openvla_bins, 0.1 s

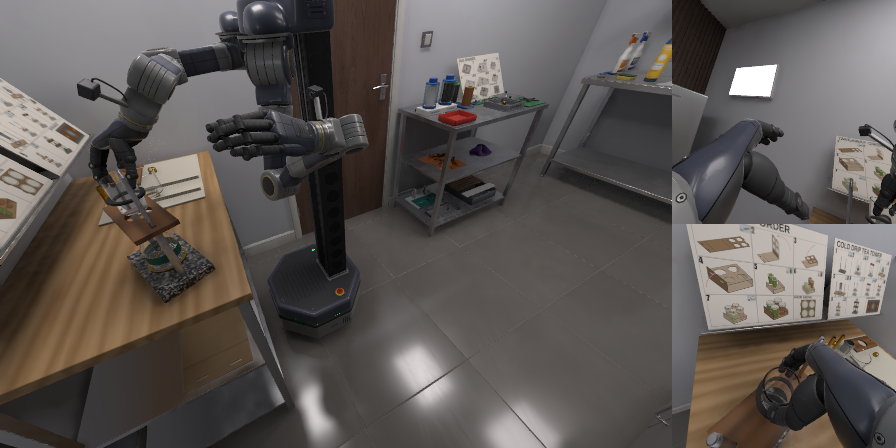R -487 -94 578, -5 96 27, -97 -11 21, 51, tips 14 13 124, 24 79 125, 7 79 125, -10 43 56, -22 42 51. L -179 -139 453, -94 35 6, 9 7 99, 96, tips 15 12 123, 21 -106 124, 4 -106 125, -13 -107 122, -28 -104 102. Base. Camera 1385, -5 -78 -62

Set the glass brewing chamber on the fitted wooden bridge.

128 130 130 127 129 127 95 128 128 128 128 128 128 128 128 128 128 128 128 128 128 128 128 128 128 128 128 128 255 128 128 128 128 128 128 128 128 128 128 128 128 128 128 128 128 128 128
